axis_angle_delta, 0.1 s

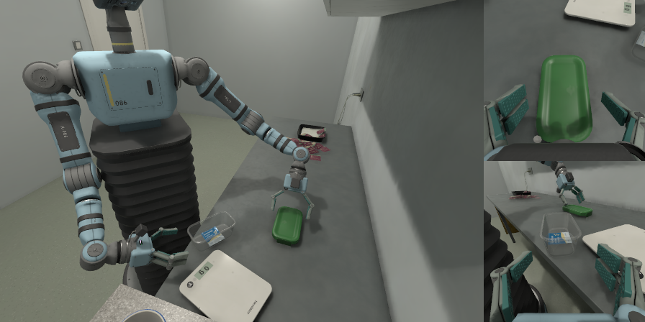R 362 28 50, -3 94 -34, 100 4 0, 105. L 405 428 49, 45 -46 -76, -71 -70 0, 119. Camera 887 -21 656, -77 39 -51, 44 90 2

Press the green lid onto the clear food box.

right position: -0.5 2.8 -1.3; rotation: -0.82 0.56 -0.10 0.4; gripper: 10.0
left position: 0.9 -0.8 -1.8; rotation: 0.84 0.19 0.51 0.4
